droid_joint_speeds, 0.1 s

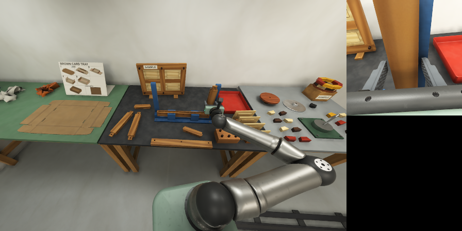R joints 91 86 87 133 16 -55 85, 573 -212 181, 94 -20 -26, -21 -98 0, 60. Torso joints 514. Base. Head -9 47. Camera 11 137 705, 67 -11 -73, -16 -99 0

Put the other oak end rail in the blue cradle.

[0.16, 0.00, 0.01, 0.23, -0.03, -0.07, 0.03, 0.46, 0.000, 0.000, 0.000, 0.00, 0.00, 0.00]
